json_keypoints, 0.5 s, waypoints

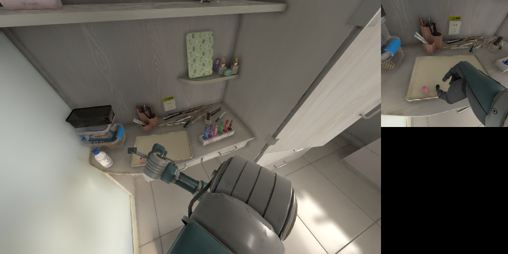R 471 -213 64, 49 19 -85, 36 -93 0, 14, tips 15 26 124, 15 68 126, 7 44 74, -10 41 66, -21 39 59. Base. Head -53 47. Camera 99 -66 658, 41 -54 -74, -80 -60 0
{"arm": {"points": [412.4, -236.0, 166.3, 464.5, -196.8, 64.2, 477.0, -228.7, 64.0], "thumb": [15.2, 26.2, 124.1], "index": [15.0, 67.6, 125.5], "middle": [6.6, 43.5, 73.8], "ring": [-10.2, 40.6, 65.7], "little": [-21.3, 38.7, 59.4]}, "base": [0.0, 0.0, 0.000], "head": [-0.924, 0.825]}

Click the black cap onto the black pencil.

{"arm": {"points": [423.3, -234.2, 144.3, 475.1, -194.9, 42.0, 487.7, -226.7, 41.9], "thumb": [15.2, 25.6, 124.1], "index": [14.8, 67.6, 125.6], "middle": [6.5, 43.0, 73.3], "ring": [-10.3, 40.7, 65.1], "little": [-21.0, 38.7, 59.5]}}
